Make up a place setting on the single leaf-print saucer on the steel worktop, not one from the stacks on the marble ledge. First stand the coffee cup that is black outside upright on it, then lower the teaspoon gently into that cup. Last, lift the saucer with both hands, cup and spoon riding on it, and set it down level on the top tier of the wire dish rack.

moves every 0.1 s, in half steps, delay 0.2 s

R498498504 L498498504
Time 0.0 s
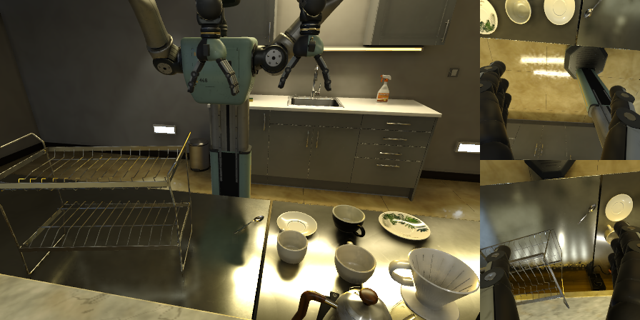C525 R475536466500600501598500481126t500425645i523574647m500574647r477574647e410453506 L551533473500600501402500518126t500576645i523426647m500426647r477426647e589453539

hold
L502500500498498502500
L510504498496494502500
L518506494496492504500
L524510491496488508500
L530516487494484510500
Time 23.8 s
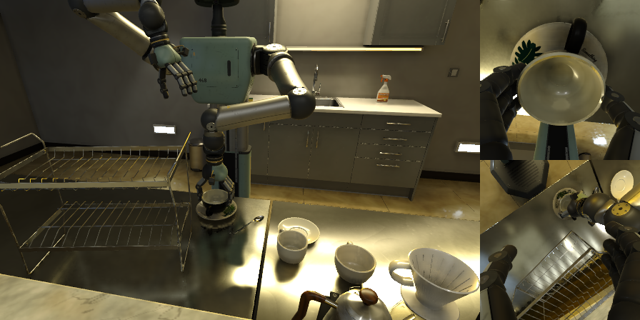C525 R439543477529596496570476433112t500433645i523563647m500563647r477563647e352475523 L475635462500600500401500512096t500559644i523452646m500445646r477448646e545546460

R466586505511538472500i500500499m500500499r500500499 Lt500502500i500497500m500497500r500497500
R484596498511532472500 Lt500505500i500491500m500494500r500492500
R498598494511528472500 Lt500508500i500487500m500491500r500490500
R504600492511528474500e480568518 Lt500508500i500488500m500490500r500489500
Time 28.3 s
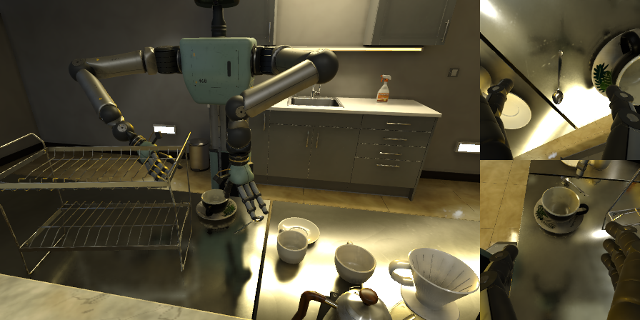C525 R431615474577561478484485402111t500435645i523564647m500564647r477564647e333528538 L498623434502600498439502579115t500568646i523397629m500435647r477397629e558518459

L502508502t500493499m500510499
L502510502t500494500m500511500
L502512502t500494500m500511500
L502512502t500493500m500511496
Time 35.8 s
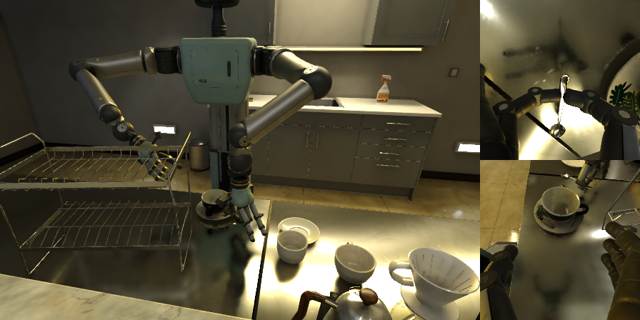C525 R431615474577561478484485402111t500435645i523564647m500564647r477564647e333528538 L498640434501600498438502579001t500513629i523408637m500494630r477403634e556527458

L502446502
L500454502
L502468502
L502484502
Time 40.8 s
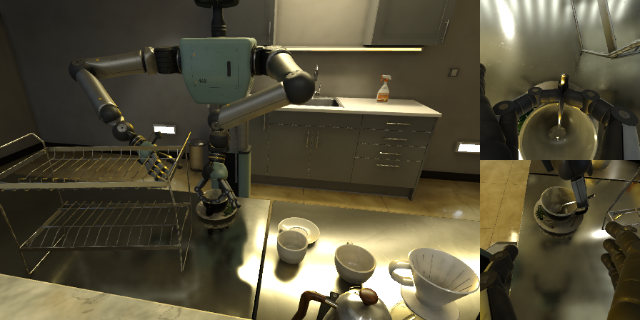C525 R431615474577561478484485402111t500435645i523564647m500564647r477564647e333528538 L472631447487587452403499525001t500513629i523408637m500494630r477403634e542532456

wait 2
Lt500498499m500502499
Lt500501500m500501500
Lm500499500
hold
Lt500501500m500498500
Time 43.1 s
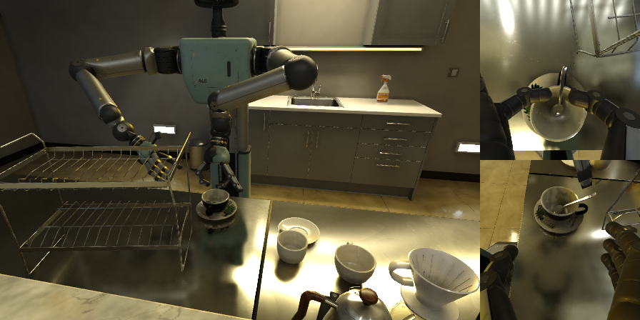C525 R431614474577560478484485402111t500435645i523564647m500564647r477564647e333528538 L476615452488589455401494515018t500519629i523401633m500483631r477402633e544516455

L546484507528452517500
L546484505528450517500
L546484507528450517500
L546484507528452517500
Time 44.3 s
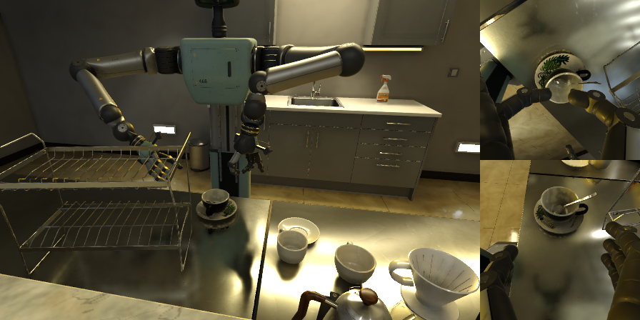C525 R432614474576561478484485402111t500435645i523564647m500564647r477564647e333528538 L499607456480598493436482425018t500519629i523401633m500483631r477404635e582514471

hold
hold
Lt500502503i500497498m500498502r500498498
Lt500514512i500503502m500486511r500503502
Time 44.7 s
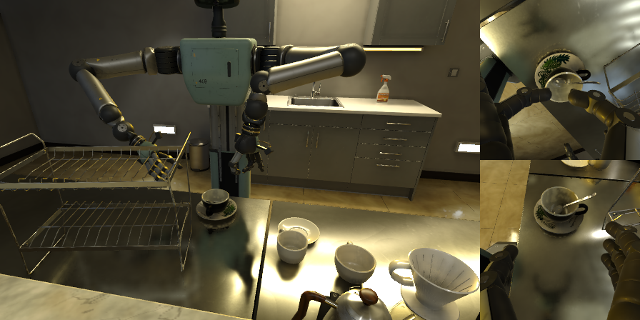C525 R431614474576561478484485402111t500435645i523564647m500564647r477564647e333529538 L499607456480598494437482425018t500519629i523401633m500483631r477404635e583514471

Lt500533518i500511507m500466517r500507505
Lt500546514i500519512m500456514r500513508
Lt500543505i500521511m500462505r500516507
Lt500527500
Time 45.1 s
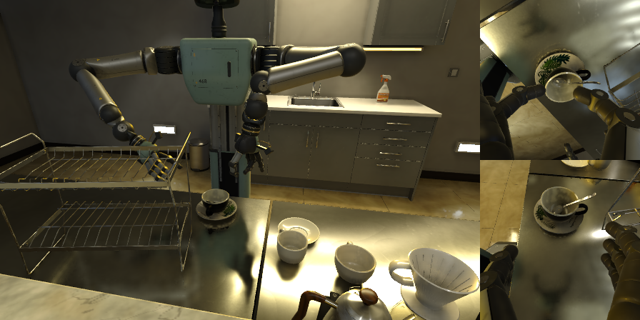C525 R431615474576561478484485402111t500435645i523564647m500564647r477564647e333529538 L499607456480598494437482425060t500538644i523408637m500460646r477412641e582514471

Lt500515497m500488498
Lt500507498m500493498
Lm500495499
L502500502502492500500t500498499i500505501m500504500r500503500
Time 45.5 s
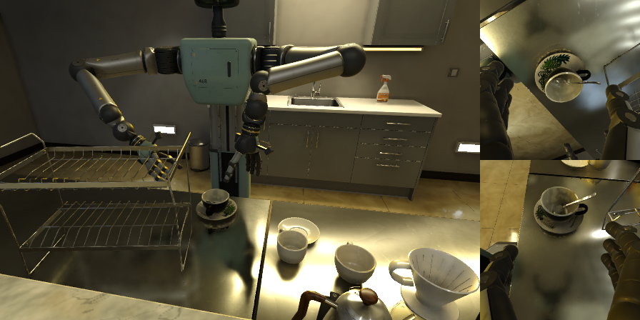C525 R431615474576561478484485402111t500435645i523564647m500564647r477564647e333529538 L499607456480598494437482425126t500573646i523425646m500429647r477426647e582514471

L504502502510480504500t500496499i500506500r500505500
L504504502518464508500t500495500i500506500m500505500r500505500
L506508500524450509500t500496500i500505500m500504500r500505500
L508510502528440511500t500496500i500505500m500504500r500505500
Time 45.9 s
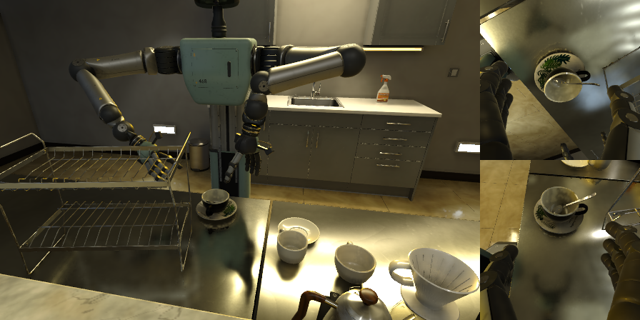C525 R431615474577561478484485402111t500435645i523564647m500564647r477564647e333529538 L499607456479598497445485418121t500571645i523431647m500432647r477430647e584516472

L508510502532436513500r500504500e524516519
L510510502534432513500t500497500e527514523
L508510502532434513500t500498501i500502500m500501500r500501500
L508512504532432513500t500501500i500499500
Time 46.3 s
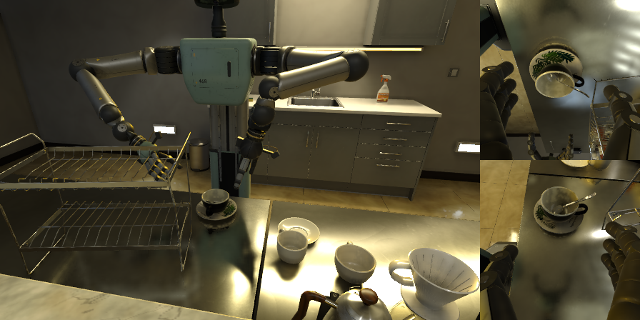C525 R431614474576561478484485402111t500435645i523564647m500564647r477564647e333528538 L500609456470595507489503401113t500567645i523437647m500436647r477436647e589519476

L508510504532432513500t500499500i500501500m500499500
L510510504534432513500t500495501i500502501m500502501r500503501
L508510504534434513500t500499500i500499500m500500499r500500499
L506514504538434511500i500499500r500499500
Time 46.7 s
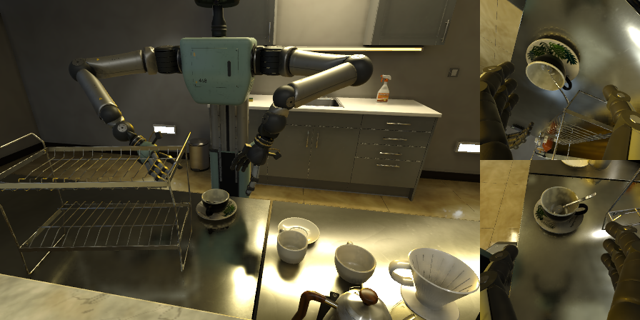C525 R431615474576561478484485402111t500435645i523564647m500564647r477564647e333528538 L501612457456589511538529412112t500566646i523437647m500436647r477437647e596524483

L502514502540436509500t500501499m500499499
L500516502544438509500r500499500e508512512
L498518504548440509500
L496518504550444507500
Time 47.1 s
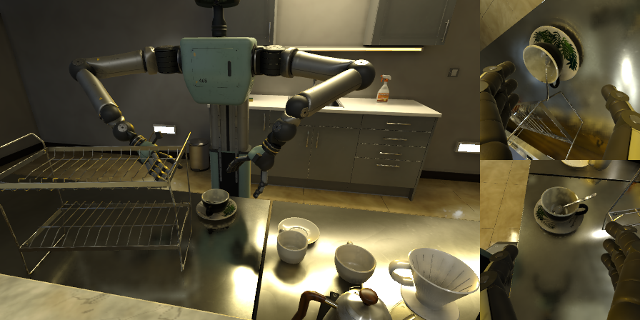C525 R432615474576561478484485402111t500435645i523564647m500564647r477564647e333528538 L502615457444582511570554453110t500565645i523437647m500437646r477436647e600528488

L496520502552446507500
R510504502500502500500 L494522502554448507500
R524514499500504500500 L492522502558450507500
R538524497500506500500 L490522502560450507500
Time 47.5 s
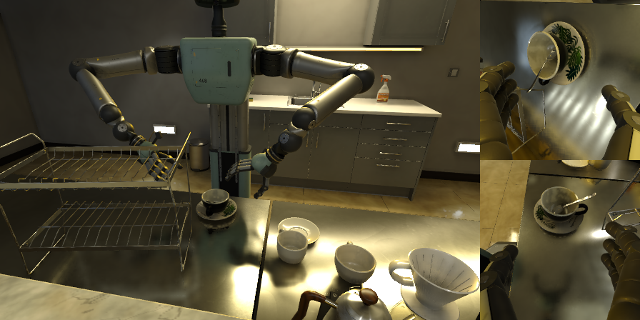C525 R432615474576561478484485403111t500435645i523564647m500564647r477564647e334529537 L501619457435574516576565508111t500565645i523437647m500437646r477436647e600533489

R546532495500508500500 L490524502558450507500
R552532495500508500500 L492524504558452509500
R554532497500508500500 L492522506558452509500
R550532497498510500500 L492520504552456507500e500524510
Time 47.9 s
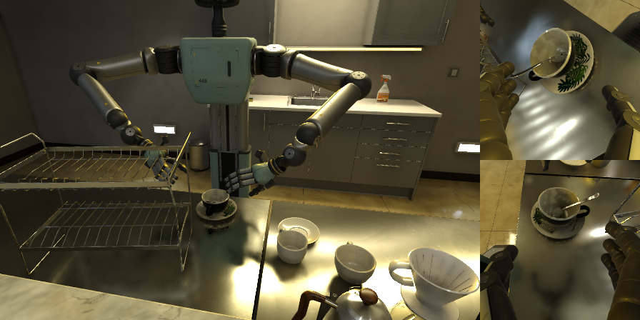C525 R442622473575561474479486403111t500435645i523564647m500564647r477564647e337535530 L498625458423560521556548567111t500565645i523437647m500437646r477436647e599540490

R548532497498510500500e529536461 L492518504546462505500
R542528497500508500500e527528463 L494512504536470503500
R532520497500506500500 L496508504522480503500
R520512500 L498504502512488502500
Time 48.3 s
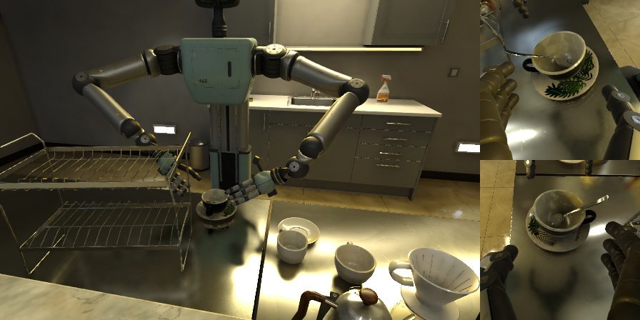C525 R451628472573561470473485405111t500435645i523564647m500564647r477564647e343542522 L496629458416552518534524591111t500565645i523437647m500437646r477436647e599544493

hold
hold
hold
hold
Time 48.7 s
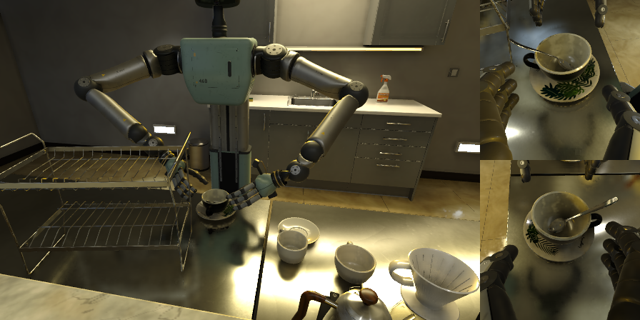C525 R455630471573561468471485405111t500435645i523564647m500564647r477564647e344544520 L496629458415550515526516595111t500565645i523437647m500437646r477436647e600545493

hold
R498500502 L498500504
hold
hold
L498498502
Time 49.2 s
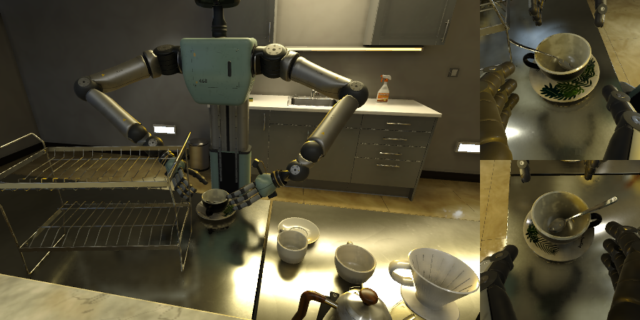C525 R455631471573561468471485405111t500435645i523564647m500564647r477564647e344544520 L496630458415550515527516595111t500565645i523437647m500437646r477436647e600545493

hold
R500502502 L498500502
R502516500 L496514504
R508534500 L490532508
R512546500 L486544508
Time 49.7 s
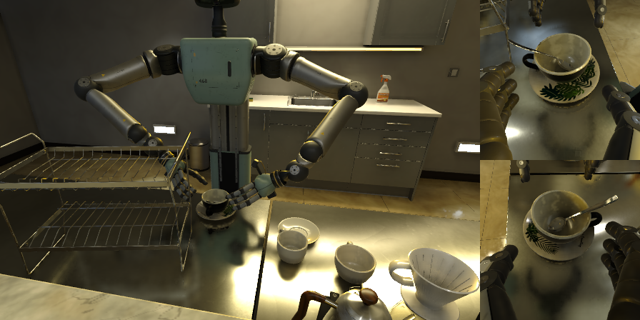C525 R455632471573561468471485405111t500435645i523564647m500564647r477564647e345545520 L495631458415550515527517595111t500565645i523437647m500437646r477436647e599546493

R510550498 L486546508
R508540498e520522486 L490536508
R506528500 L492524508
R502512500 L496510504500500500500
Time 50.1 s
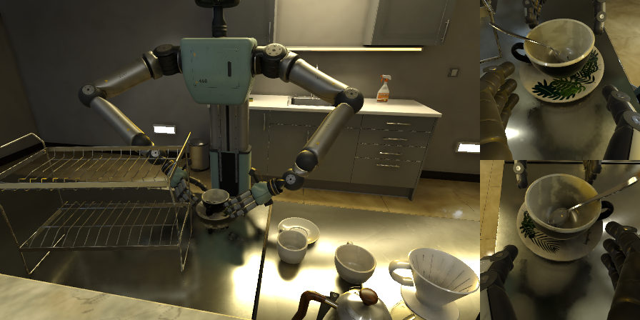C525 R457642470573561469472485405111t500435645i523564647m500564647r477564647e349551517 L493640460415549516527516595111t500565645i523437647m500437646r477436647e595552491

L498502502
hold
hold
R500500502 L500500502
R500504502 L500504502
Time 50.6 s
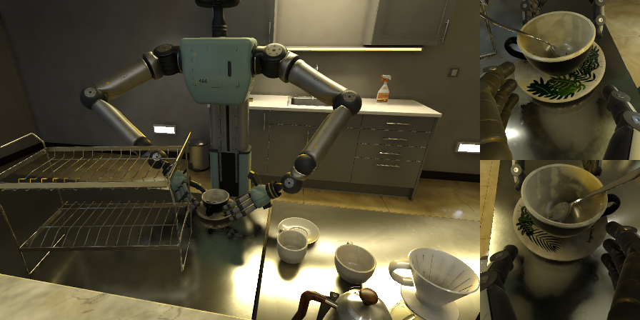C525 R457644470573561468471485405111t500435645i523564647m500564647r477564647e350552517 L492642460415549516527516595111t500565645i523437647m500437646r477436647e594553491

R500506502 L500506502
R500506502 L498506502
R500508502 L500506502
R500508502 L500508502
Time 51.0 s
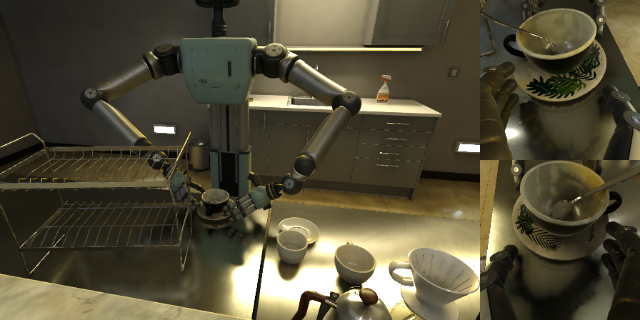C525 R457645470573561468471485405111t500435645i523564647m500564647r477564647e351553517 L492643460414549516527516595111t500565645i523437647m500437646r477436647e594554491

R500506502 L500508502
R498506502 L500506504
R498498502 L500496502
hold
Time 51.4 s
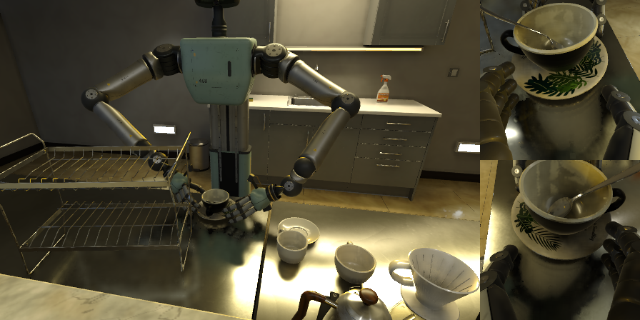C525 R457647470573561469472486405111t500435645i523564647m500564647r477564647e351554517 L492645460414549516527516595110t500565645i523437647m500437646r477436647e593554491

hold
hold
hold
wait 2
L498504502
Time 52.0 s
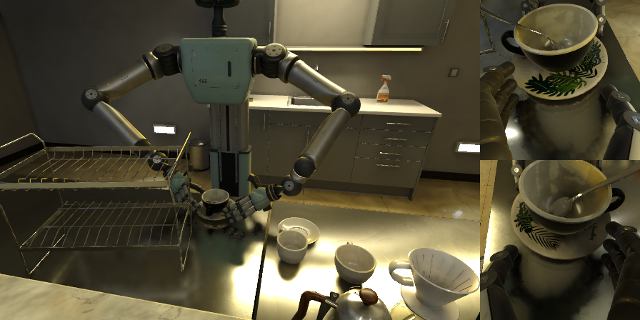C525 R457646470573561469471485405111t500435645i523564647m500564647r477564647e351554517 L492644460415549516527516595110t500565645i523437647m500437646r477436647e593554491

L498508504
L500498502
hold
Lt500501500
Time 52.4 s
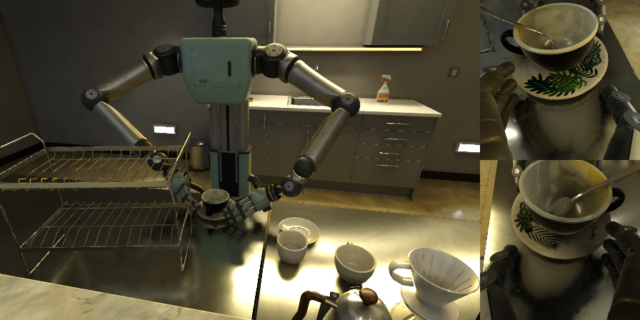C525 R457646470573561468471485405111t500435645i523564647m500564647r477564647e351554517 L492645460415549516527515595110t500564645i523437647m500437646r477436647e593554491

hold
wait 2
R506498500 L492498504
R512498498 L486498506
R516498496 L482498506500498500500
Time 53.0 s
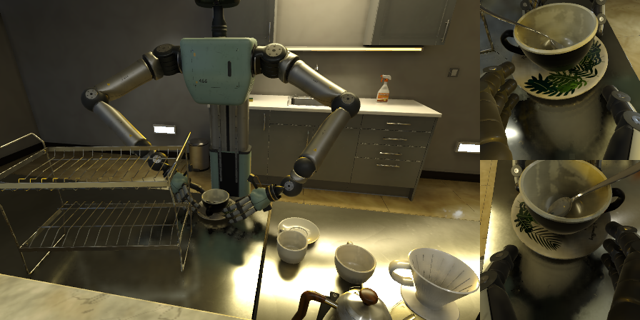C525 R458646470573561468471485405111t500435645i523564647m500564647r477564647e351554517 L492645460415549516527516595111t500565645i523437647m500437646r477436647e593554491

R516500496 L484498504
R514500498 L486500506
R510498498 L488500506
R508498498 L490498504
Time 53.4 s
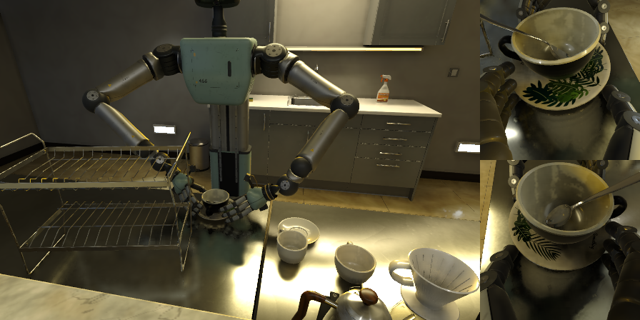C525 R461646469573561468471485405111t500435645i523564647m500564647r477564647e353555515 L488645461414549515526516595111t500566645i523437647m500437646r477436647e592556490

R508498498 L490498504
R506498500 L490498504
R506498500 L490498504t500499500
R506498500
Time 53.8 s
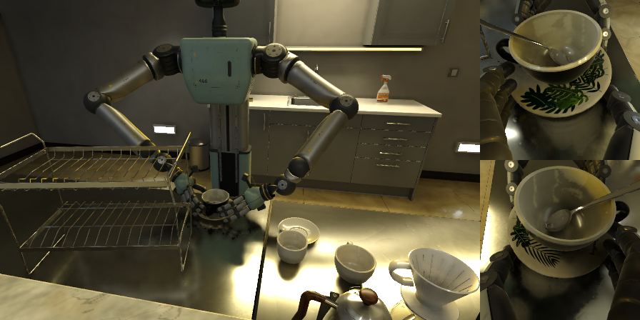C525 R463647468573561469472485405112t500434645i523564647m500564647r477564647e354556514 L487645461414550515526516595112t500566645i523437647m500437646r477436646e592556490

Rt500501500r500499500 Lr500502500
hold
Li500501499m500502500r500503500
Rt500501500i500496500m500496500r500495500 Lm500501501r500502501
Lt500495501i500501500m500502500r500504501
Rt500502501i500501500m500501500r500499500 Lt500493502i500501501m500503501
Rt500506501i500501500m500501500r500499501 Lr500505501
Rt500507501r500498501
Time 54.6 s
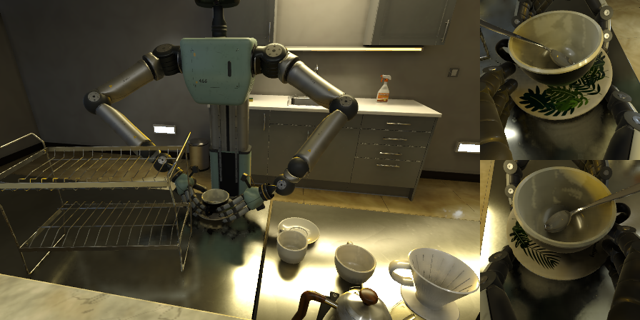C525 R463647468572561469471485405110t500434645i523561647m500561647r477563646e355556514 L486645462415550515526516595109t500565645i523438647m500439647r477436646e592556490

Rt500507501i500498500m500498500 Lt500494501i500501500
Rr500496501
Rt500506501r500495501
hold
hold
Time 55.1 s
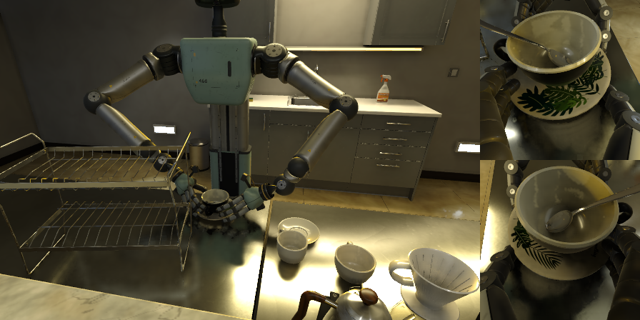C525 R463647468573561469471486405107t500437645i523561647m500561647r477565646e355556514 L486645462415550515526515595104t500563645i523439647m500440647r477436646e591556490

R504490500 L496490502498502502500
R504482500498502498500 L494482502
R504476500 L494476502
R502474502 L496476502i500501500m500501500r500505501
R502472502 L496474502
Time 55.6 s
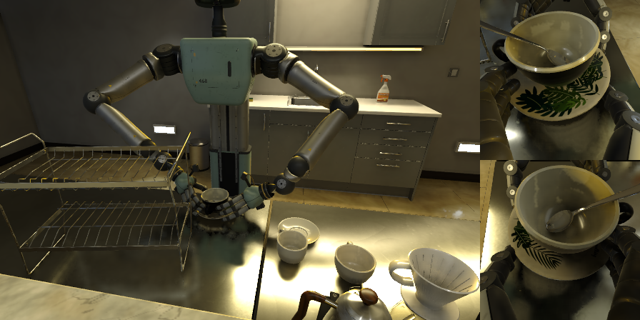C525 R463644468573561468471485406106t500437645i523561647m500561647r477565646e354555514 L486642462414549516527516595103t500561646i523439647m500440647r477437646e592555490

R502474502e496484494 L496474502t500497500
R502478500 L496478502t500496500i500501500m500501500
R502484500 L496484502r500504501
R502490502 L498490502i500501500m500501500r500505501
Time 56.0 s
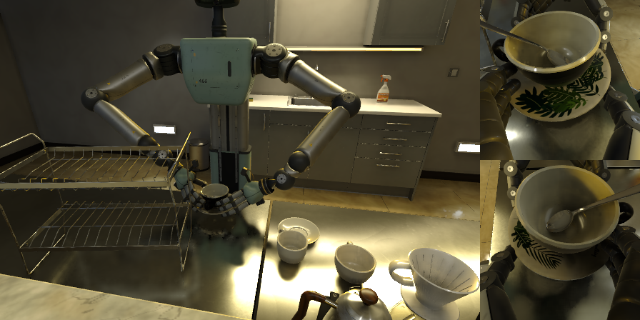C525 R463640468573561468470485406106t500437645i523561647m500561647r477565646e352552514 L486638462414549516527516595102t500561645i523440647m500441647r477438646e594553491

Lt500496501m500501500
hold
hold
R502484504498498500500 L498486504i500501500
R500472508 L496474506t500497500
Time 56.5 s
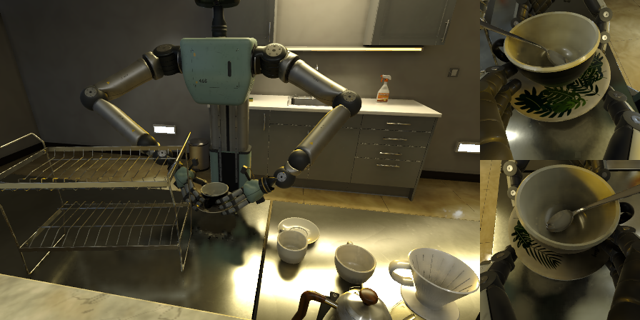C525 R463639468573561468470485406106t500437645i523561647m500561647r477565646e352552514 L486637462414549516527516595100t500560645i523441647m500442647r477440647e594553491

R500458512 L496460510r500503500
R498448518500498500500 L496448514t500498500
R498436520e480464506 L494436516r500502500
R495428522e478458509 L492426518t500499500i500499500m500500499r500501500
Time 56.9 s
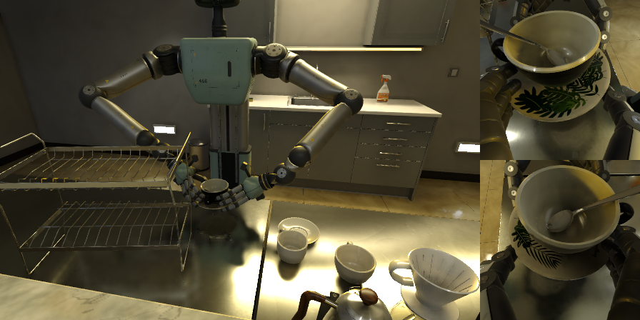C525 R463633469573561468471485406106t500438645i523561647m500561647r477565646e349548516 L486632463414549516527516595100t500560645i523441647m500442647r477441647e597549493

R489420522e474452515 L486420518t500499500m500499499
R480416518500496500500 L478414517498498502500t500499500
R470416513i500498500m500499500r500494501 L470414515498496500500t500499500r500499500e510468500
R462418511500494500500 L460414511500496500500
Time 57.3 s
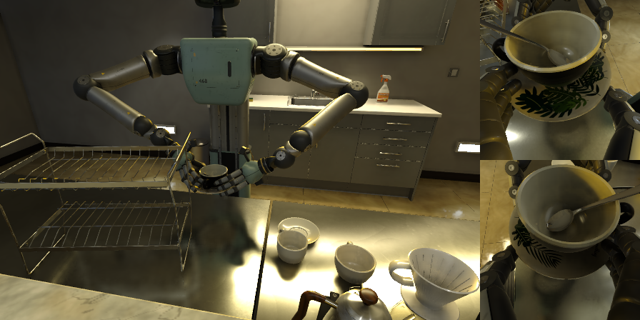C525 R461617473573561468471485405105t500438645i523561647m500561647r477565646e343538519 L484616467414549515526516595102t500562645i523441647m500442647r477441647e602543496

R452418507500494500500 L452416507500496500500
R448418505500494500500t500504500m500499500 L448416505500496502500t500499501i500499500
R446418503500494500500r500494501 L446416505500496502500
R446416503500492500500 L446416505500494500500
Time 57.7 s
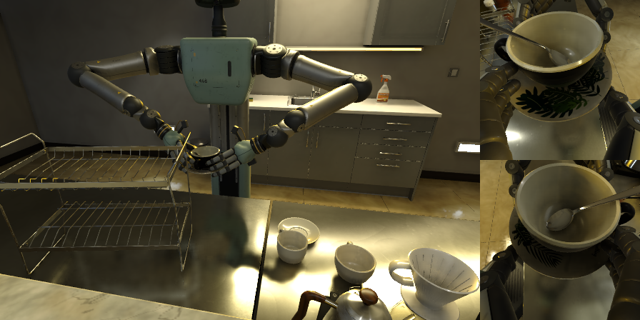C525 R452600474574561470474485405103t500439645i523560647m500560647r477564646e336527530 L475598468414549513524516596103t500562644i523440647m500441646r477441647e602539493

R448420503i500498500m500499500 L448418507500494500500
R448418501500494500500t500503501r500494501e485462554 L448414505500494502500
R448420501500492500500i500497501m500499500e489466548 L448418505500496502500t500497500r500501500e467482457
R448422497t500504501r500494501 L446422501500496500500i500501500
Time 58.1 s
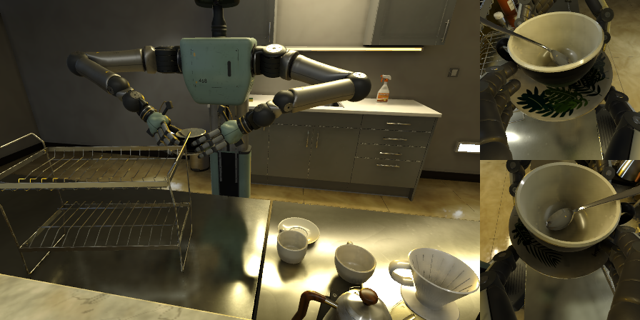C525 R441583474575561473477485404102t500440645i523560647m500559647r477564646e331519544 L464581469413549510520516597104t500563645i523440647m500441646r477441647e597537486

R446428485500494500500 L446428489500494500500t500496500
R443436471498492502500t500503500i500498500 L443436477500494502500
R445450455498492502500 L443452461500494502500t500497501
R449464445500494500500 L447466449500494500500
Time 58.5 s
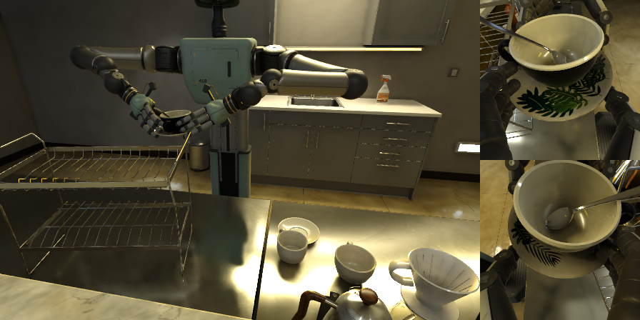C525 R429567471576560476482485403100t500441646i523559647m500559647r477563646e330514551 L452565468413549506516516597104t500563644i523440647m500441646r477441647e588533476

R454478439500494500500t500502500 L453478443500494500500t500498501
R458488435500494500500t500501500 L457488441500494500500i500499500e451490467
R462492435 L461494441
R464494435498496500500t500500501i500501500r500496501e517482446 L460494439498496502500
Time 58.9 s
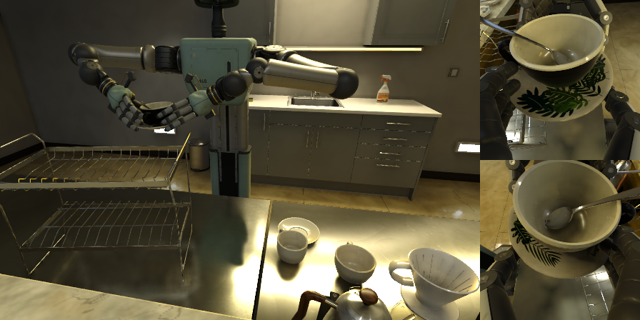C525 R417561459577561479486485402100t500441645i523559647m500559647r477563646e331512544 L441559456413549503513516598104t500563645i523440647m500441646r477441647e576531468

R464496435498494500500t500499500m500501500e519480442 L463498441498494502500
R464496433e524482437 L462496439500494500500
R464496433498496500500 L462498439500494500500
R464496435498496500500t500501500 L461498441
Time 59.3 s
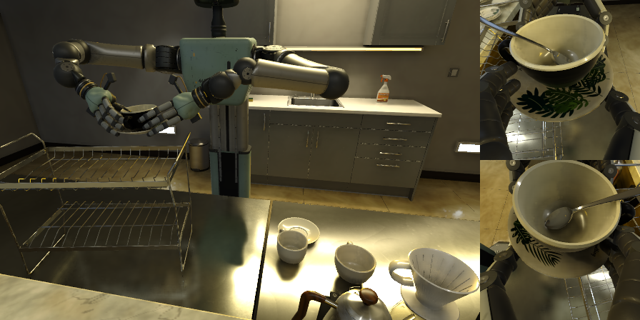C525 R408561445578560482489485402101t500440645i523559647m500559647r477562646e335508533 L432559442413549500510516598104t500563645i523440647m500441646r477441647e566530462

R464496435500494502500t500502500i500499500 L461496441500496500500
R466496435m500499500 L463494441500494500500
R470494439498496500500t500502500 L467496445
R473496445498496500500 L469498453498496502500
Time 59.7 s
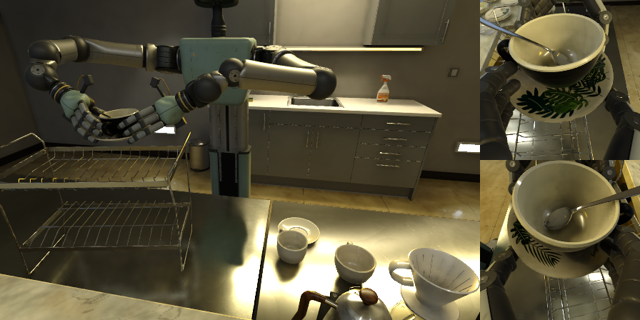C525 R399561430578561484492485401102t500440645i523559647m500559647r477562646e342505520 L423559428413549498507516598104t500563645i523440647m500441646r477441647e555529458

R479496455 L475496463498496500500e458490491
R485496468498498502500 L481496472e464488493
R492494480 L488494482e474490497
R498496488498498500500t500501500 L494496492500498502500
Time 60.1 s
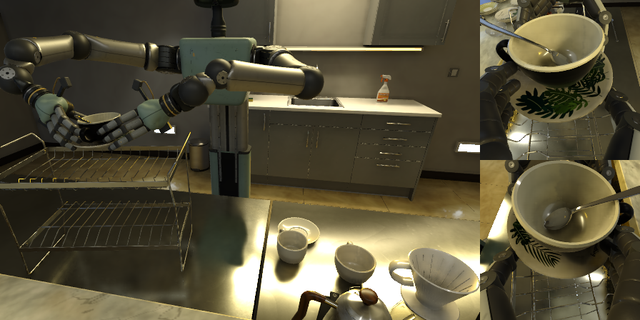C525 R393561418578560486494485401101t500440645i523559647m500559647r477562646e350503509 L416559417413549496504516599103t500563645i523440647m500441646r477440646e546528456

hold
Rm500501500
L502498504
Ri500501500
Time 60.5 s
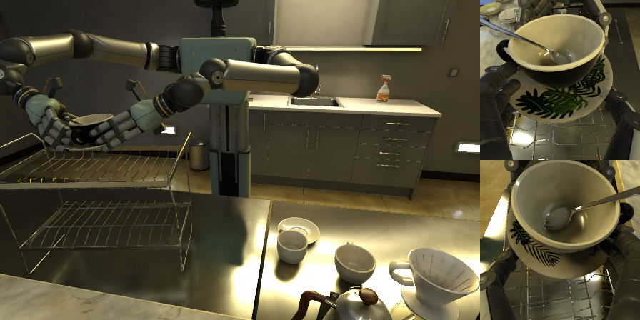C525 R391561416578560486494485401101t500440645i523559647m500559647r477562646e352502507 L415559415413549495504516599104t500563645i523440647m500441646r477441646e545527456

L502500506
R508506506500500500500 L504508508
R512516508 L508518510500500498500
R514524510500500502500 L510526512
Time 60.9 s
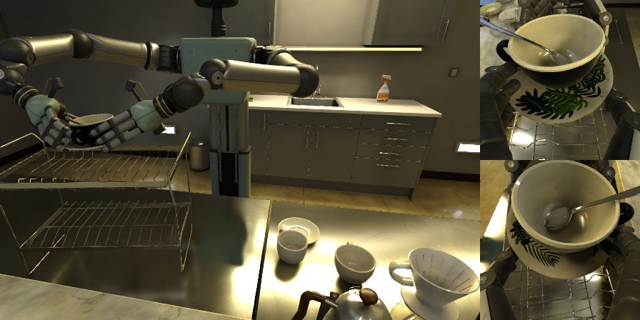C525 R391561416578560486494485401102t500440645i523559647m500559647r477562646e351503507 L415559415413549495503516599103t500563645i523440647m500441646r477441646e545528456

R514530512 L510532512
R514530510i500499500 L510532512
R510530508 L510530510
R508524506 L506526508
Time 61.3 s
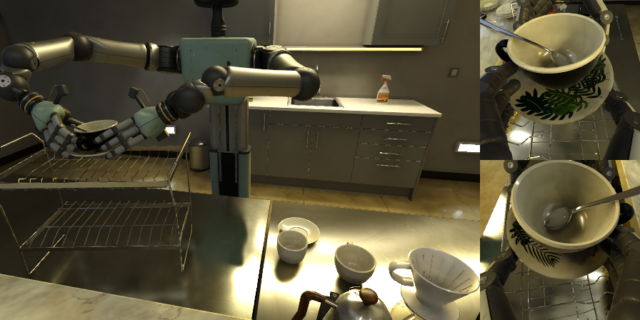C525 R393568418578561486494485401102t500440645i523559647m500559647r477562646e350506508 L416566417413550495503516599103t500563645i523440647m500441646r477441646e546532457

R506520506 L504524508
R506514504 L502514506
R506508502 L502508504
hold
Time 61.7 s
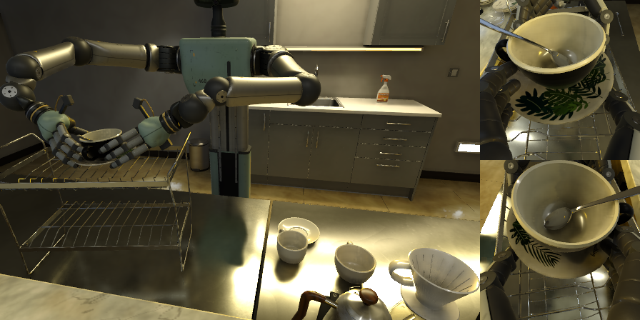C525 R394573418578561486494485401102t500440645i523559647m500559647r477562646e349509508 L417571417413549495503516599103t500562645i523440647m500441646r477441646e547535457

hold
hold
R504498504 L502500504
R504502504 L502502504
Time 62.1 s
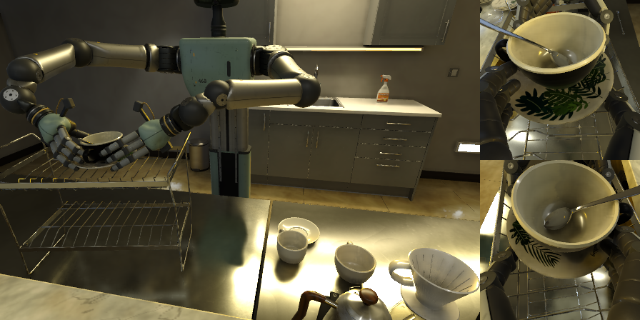C525 R394574418578561486494485401102t500440645i523559647m500559647r477562646e349509508 L417572417413549495503516599103t500562645i523440647m500441646r477441646e547535457

R504506504 L502504504
R504506502 L502506504
R506504502 L502506504
R506504504 L502506504
